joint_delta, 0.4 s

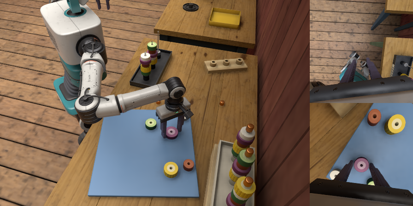R joints 90 120 -84 105 -88 96 -99, 195 -618 33, 0 0 -100, -99 12 0, 65. L joints 139 51 -94 121 -46 103 -54, 283 193 239, 1 0 -100, 79 -62 1, 40. Torso joints 382. Base. Camera -195 -1095 870, 37 57 -73, 84 -54 0

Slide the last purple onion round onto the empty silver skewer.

R500500500500500500500494 B500500500
